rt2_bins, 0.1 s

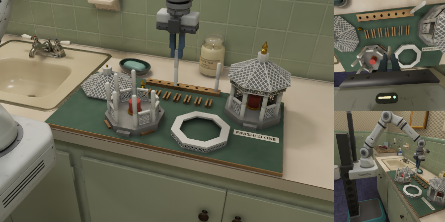R 516 -295 1010, 1 0 -100, 5 -100 0, 11. Base. Camera -342 -560 1413, 78 27 -56, 34 -94 2

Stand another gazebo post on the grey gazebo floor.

0 116 135 127 128 128 128 254 128 128 128
